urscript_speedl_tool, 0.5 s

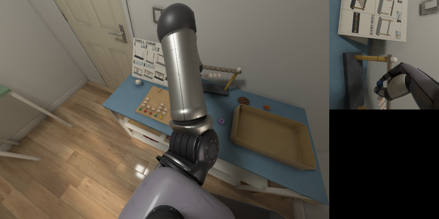R 224 483 564, 57 82 9, -9 -4 99, 6, tips 12 25 104, 13 49 105, 6 37 58, -8 35 51. Base. Head -55 58. Camera 1491, 0 85 53, 100 0 0

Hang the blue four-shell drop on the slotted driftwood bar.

speedl(in_tool([-0.057, 0.006, 0.021, 0.32, 0.89, 0.93]), a=5)
rq_move(255)
set_thumb([0.000, 0.000, 0.000])
set_index([0.000, 0.000, 0.000])
set_middle([0.000, 0.000, 0.000])
set_ring([0.000, 0.000, 0.000])
set_base([0.000, 0.000, 0.000])
set_head([0.00, 0.00])
